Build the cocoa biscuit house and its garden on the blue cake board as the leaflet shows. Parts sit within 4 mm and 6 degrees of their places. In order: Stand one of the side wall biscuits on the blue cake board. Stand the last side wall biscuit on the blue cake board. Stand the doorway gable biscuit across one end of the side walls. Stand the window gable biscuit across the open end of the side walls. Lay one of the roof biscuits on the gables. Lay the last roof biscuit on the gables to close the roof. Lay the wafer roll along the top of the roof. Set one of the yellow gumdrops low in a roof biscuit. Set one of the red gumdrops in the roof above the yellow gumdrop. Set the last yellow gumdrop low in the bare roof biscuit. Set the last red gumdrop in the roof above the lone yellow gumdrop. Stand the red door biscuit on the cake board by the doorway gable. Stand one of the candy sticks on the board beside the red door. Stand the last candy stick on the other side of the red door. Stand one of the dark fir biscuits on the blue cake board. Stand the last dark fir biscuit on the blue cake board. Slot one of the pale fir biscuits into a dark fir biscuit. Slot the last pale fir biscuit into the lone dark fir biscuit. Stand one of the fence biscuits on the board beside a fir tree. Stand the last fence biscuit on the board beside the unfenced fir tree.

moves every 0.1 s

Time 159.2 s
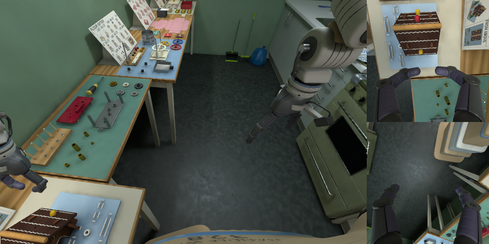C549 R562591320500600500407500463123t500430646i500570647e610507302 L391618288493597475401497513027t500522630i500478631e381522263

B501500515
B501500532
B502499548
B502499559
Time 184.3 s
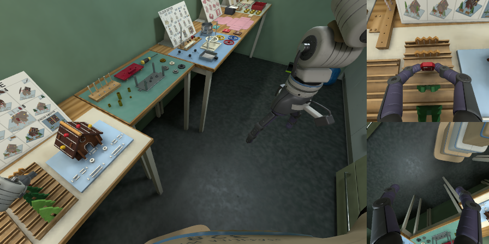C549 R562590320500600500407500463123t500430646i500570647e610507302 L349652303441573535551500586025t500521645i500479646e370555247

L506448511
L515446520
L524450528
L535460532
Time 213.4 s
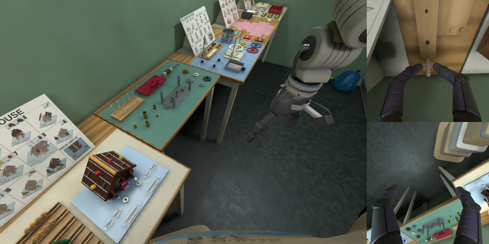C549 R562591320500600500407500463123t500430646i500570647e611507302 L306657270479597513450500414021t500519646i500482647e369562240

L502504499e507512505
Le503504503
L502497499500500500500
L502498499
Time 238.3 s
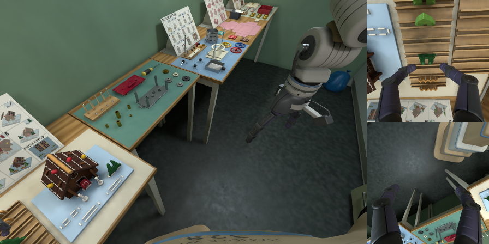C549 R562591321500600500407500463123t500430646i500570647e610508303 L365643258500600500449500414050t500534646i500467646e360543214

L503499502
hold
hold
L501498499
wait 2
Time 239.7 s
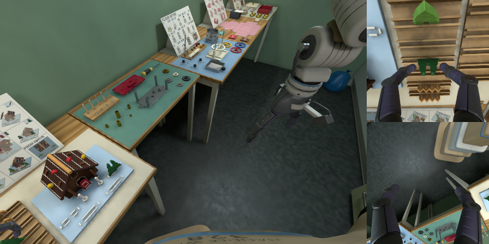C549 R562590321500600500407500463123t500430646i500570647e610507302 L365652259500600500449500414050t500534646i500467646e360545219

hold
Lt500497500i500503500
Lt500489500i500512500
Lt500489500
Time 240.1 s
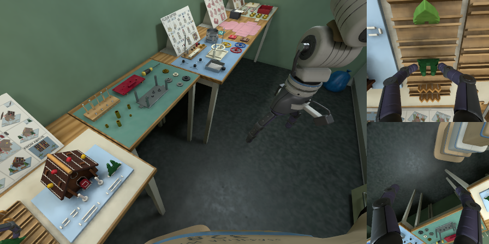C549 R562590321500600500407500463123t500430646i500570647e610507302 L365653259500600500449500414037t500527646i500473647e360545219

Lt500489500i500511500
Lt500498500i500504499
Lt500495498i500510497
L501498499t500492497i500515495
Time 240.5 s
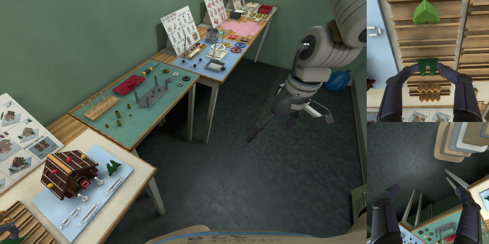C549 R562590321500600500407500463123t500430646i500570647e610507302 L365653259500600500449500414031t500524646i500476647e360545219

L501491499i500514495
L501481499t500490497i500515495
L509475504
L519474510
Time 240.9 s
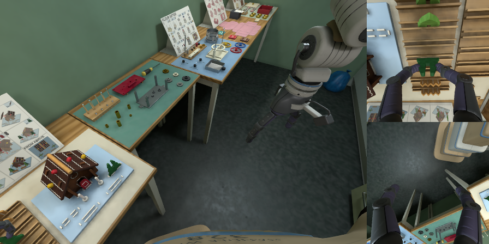C549 R562590321500600500407500463123t500430646i500570647e610507303 L367646259500600500449500414030t500523646i500477646e360543217

L532478517
L543482524
L548491527500501500500
L549499527e512502551
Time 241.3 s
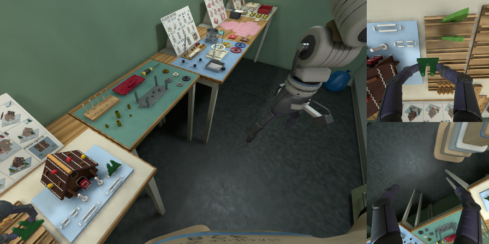C549 R562590321500600500407500463123t500430646i500570647e610507302 L385640270500600501448500414030t500523646i500477646e361543228

L546508525
L539514521
L527517514
L516516507
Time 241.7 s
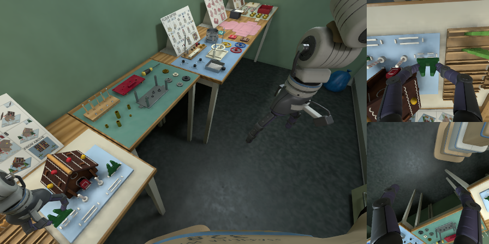C549 R562591320500600500407500463123t500430646i500570647e610508302 L399647278500600500448500414030t500523646i500477646e367547245

L506509502
L502503500
hold
hold
hold
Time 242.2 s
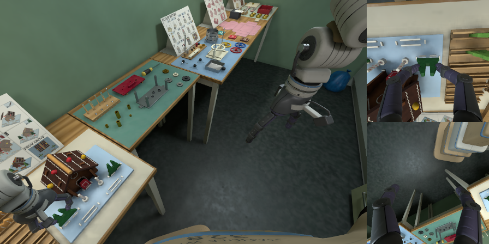C549 R562591320500600500407500463123t500430646i500570647e610508302 L400649279500600500448500414030t500523646i500477646e368549247

hold
L500498498
L499498498
hold
L500499499
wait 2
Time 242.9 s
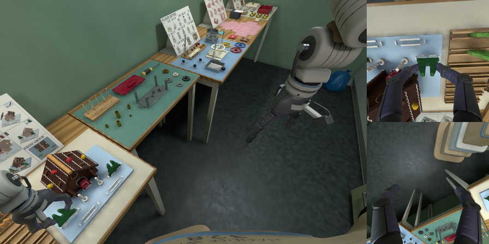C549 R562591320500600500407500463123t500430646i500570647e610508302 L400648279500600500448500414030t500523646i500477646e368549247

L500500499
L500501500500499500500
L501502500
L501503500
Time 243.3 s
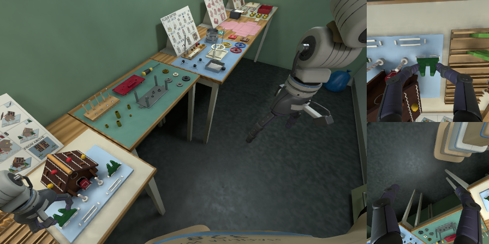C549 R562591320500600500407500463123t500430646i500570647e610508302 L400650279500600500449500414030t500523646i500477646e368549247

L500504499
L500504499
L500504498
L500503498
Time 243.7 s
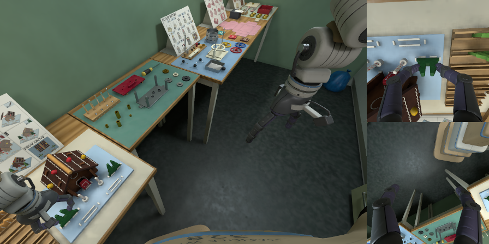C549 R562591320500600500407500463123t500430646i500570647e610508302 L400652279500600500449500414030t500523646i500477646e369551247

L500502499
hold
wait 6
Li500513496
L501499499t500495499i500506499
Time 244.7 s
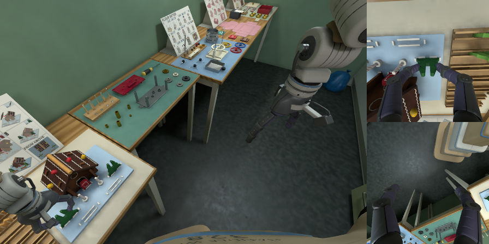C549 R562591321500600500407500463123t500430646i500570647e610508302 L400652279500600500449500414030t500523646i500477646e369551247

L501498499t500501500i500499500
Lt500502500i500498500
Lt500504500i500496500
Lt500509500i500492500
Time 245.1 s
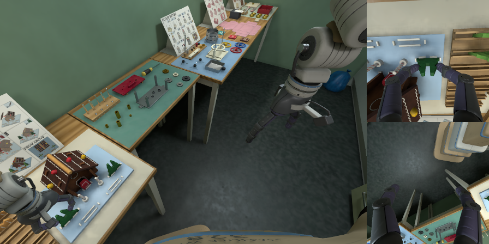C549 R562591320500600500407500463123t500430646i500570647e610508302 L400652279500600500449500414037t500527646i500473646e369551247

Li500492500
hold
Li500498500
hold
hold
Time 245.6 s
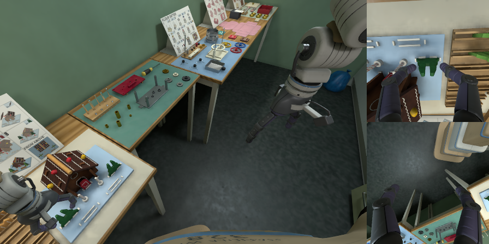C549 R562591320500600500407500463123t500430646i500570647e610508302 L400652279500600500449500414050t500534646i500467646e369551247

L500489499i500499500
L500477497500500499500
L498467489
L495462479498500497500
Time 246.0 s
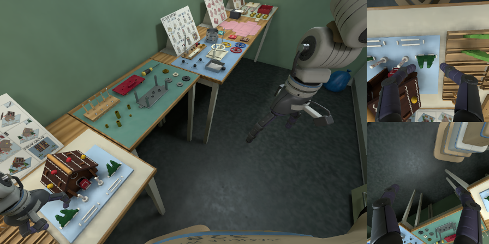C549 R562591320500600500407500463123t500430646i500570647e610508302 L399642276501600501449501414051t500534646i500466646e366547244

L492466466496500494500
L489472456494500491500
L487483449493500489500
L487491447492500489500
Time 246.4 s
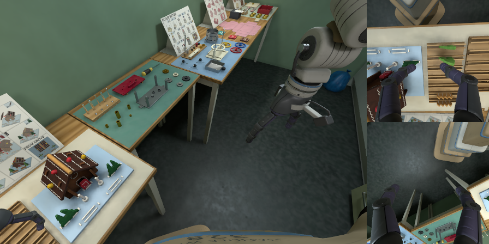C549 R562591320500600500407500463123t500430646i500570647e610508302 L395632258514599493449501414051t500534646i500466646e360541225

L490502451493500490500
L492510459495500493500
L496514473497500496500
L499514485
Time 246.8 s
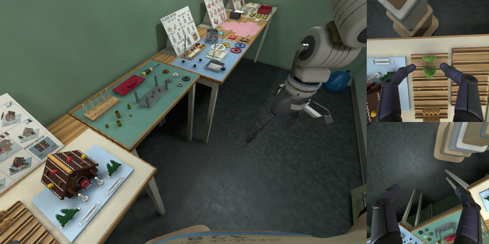C549 R562591321500600500407500463123t500430646i500570647e610508303 L392637244523596487449501414051t500534646i500466646e360542210

L500509494
hold
hold
hold
L503510498500500501500
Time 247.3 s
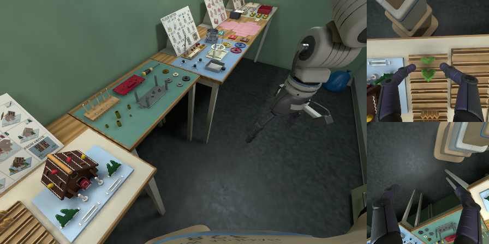C549 R562591321500600500407500463123t500430646i500570647e610508303 L392639242523596487449500414051t500534646i500466646e360543209

L504521498
L504525498
L504525497
L503520497e501506513
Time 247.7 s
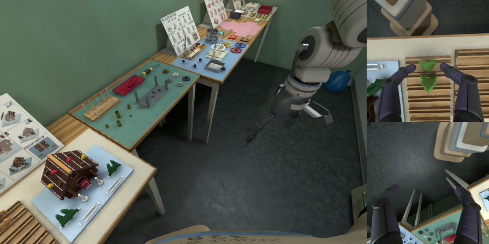C549 R562591321500600500407500463123t500430646i500570647e610508303 L393648242522596486449500414051t500534646i500466646e360546214

L503513498
L502506499
hold
hold
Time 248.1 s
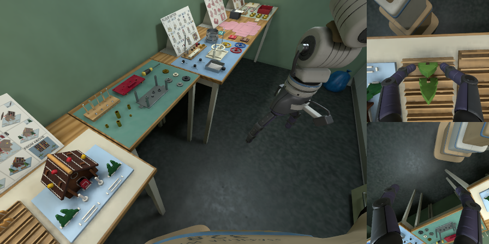C549 R562591321500600500407500463123t500430646i500570647e610508303 L394653241522597487449500414051t500534646i500466646e360547217

hold
Lt500488500i500512500
hold
Lt500488500i500512500
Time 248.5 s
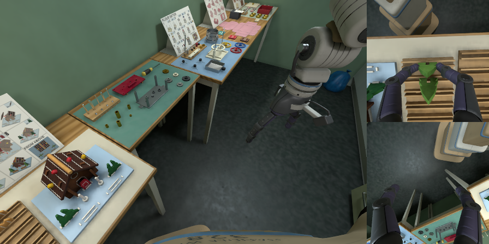C549 R562591321500600500407500463123t500430646i500570647e610508303 L394653241522597487449500414033t500524646i500475647e360547216

Lt500498499i500503499
Lt500496498i500508497
Lt500492497i500514495
L501492500t500491497
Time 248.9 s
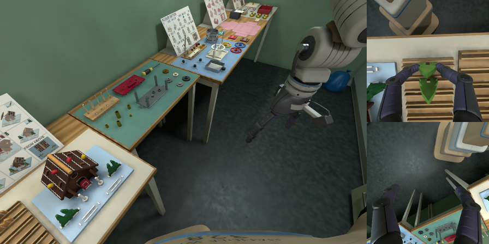C549 R562591321500600500407500463123t500430646i500570647e610508303 L394653241522597487449500414030t500523645i500476646e360547216

L501480500t500490497i500514496
L505470504501507501500
L511463510502518502500
L514463517503528502500
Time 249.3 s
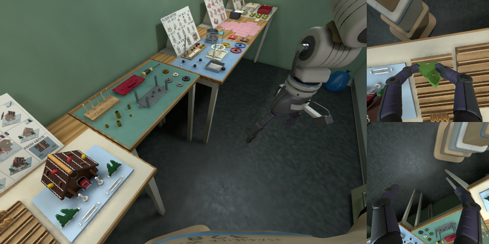C549 R562591321500600500407500463123t500430646i500570647e610508303 L397640245518597486436501423030t500523645i500476646e360544215

L515468521503534503500
L515472524502537503500e506490548
L513476526501538502500e510481553
L511478528500539502500e516473556
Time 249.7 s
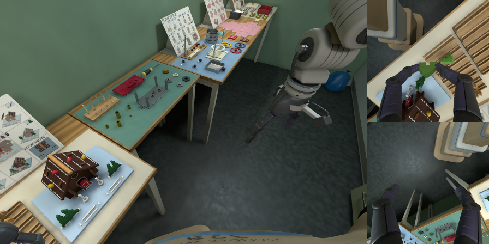C549 R562591321500600500407500463123t500430646i500570647e610508303 L402630255507598483406501467030t500523645i500476646e362540232

L509482530499538502500e522474555
L506486532498537502500e524477549
L503490534497538501500e527481545
L498498534496536501500e527491539
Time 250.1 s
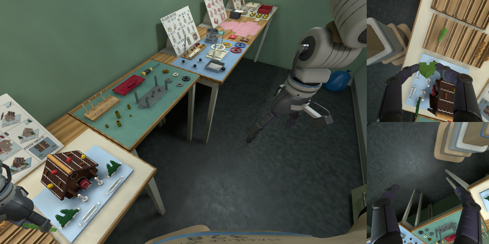C549 R562591320500600500407500463123t500430646i500570647e610508302 L403625269494598479402498522030t500523645i500476646e371529253

L495507533496532501500e526501534
L494513527497525500500e521506526
L495516516498514500500
L496514507500506500500
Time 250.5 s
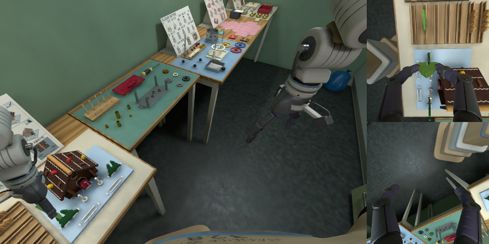C549 R562591320500600500407500463123t500430646i500570647e610508302 L400631279487596477414500550030t500523645i500476646e380531264

L499507501
hold
hold
hold
L499500499500500500500
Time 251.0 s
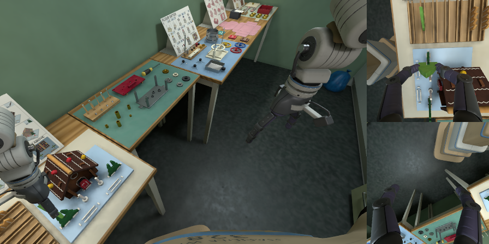C549 R562591320500600500407500463123t500430646i500570647e610508302 L400632279487597478414500551030t500523645i500476646e380532265

L498502498500500499500
L498503498499500499500
L499504498
L500504499
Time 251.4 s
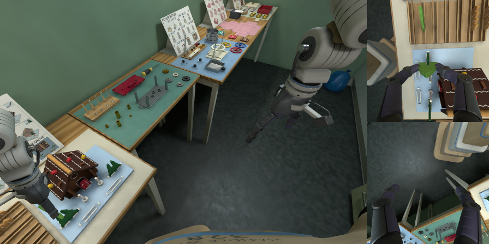C549 R562591320500600500407500463123t500430646i500570647e610508302 L400634279488596477414501551030t500523645i500476646e380533264

L500504499
L500504499
L500505499
L500505498
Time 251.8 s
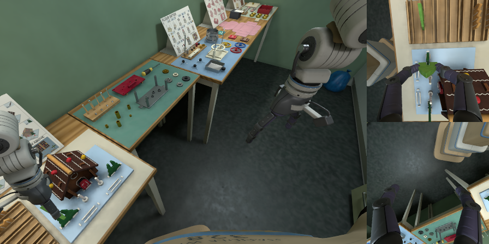C549 R562591320500600500407500463123t500430646i500570647e610508302 L400636279488596477414501551030t500523645i500476646e380535265

L500504498
L500504499
L500504499
L500504499
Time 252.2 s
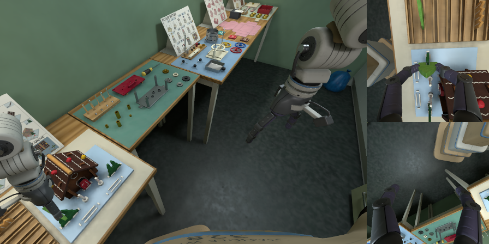C549 R562591320500600500407500463123t500430646i500570647e610508302 L399638279488596477414501551030t500523645i500476646e381536265

L500504499
L500504499
L501504499
L501504499
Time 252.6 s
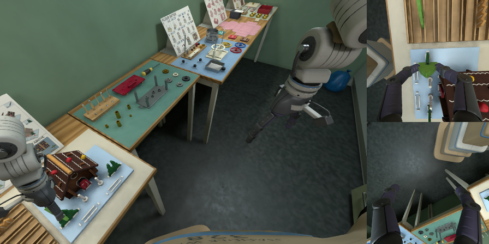C549 R562591320500600500407500463123t500430646i500570647e610508302 L400641279488596477414501551030t500523645i500476646e381538266

L500504498
L499505498
L500504499
L500504499
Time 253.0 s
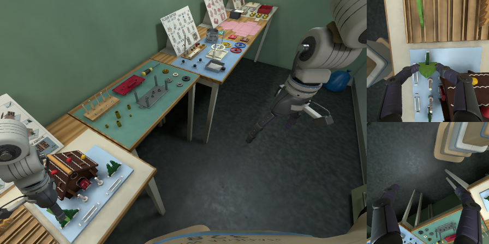C549 R562591320500600500407500463123t500430646i500570647e610508302 L400643279488596477414501551030t500523645i500476646e381540266

L500504499
L500505499
L500504499
L500504499
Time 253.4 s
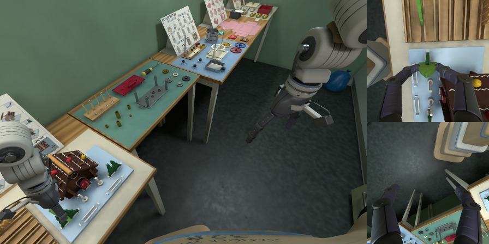C549 R562591320500600500407500463123t500430646i500570647e610508302 L400645279488596477414501551030t500523645i500476646e382541266

L500504499
L500504498
L500504498
L500505499
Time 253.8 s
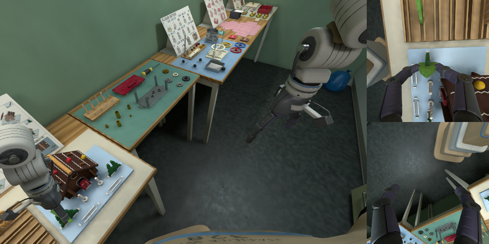C549 R562591320500600500407500463123t500430646i500570647e610508302 L399648279488596477414501551030t500523645i500476646e382543267

L500504499
L500504499
L500504499e500509499
L500504499
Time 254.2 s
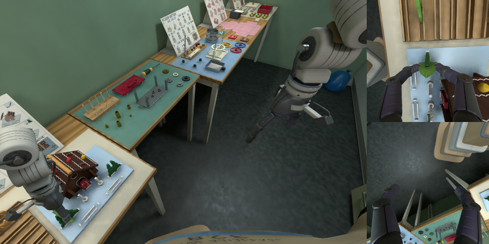C549 R562591320500600500407500463123t500430646i500570647e610508302 L399650279488596477414501551030t500523645i500476646e382545267

L500504499
L500505498
L500505498
L500503499
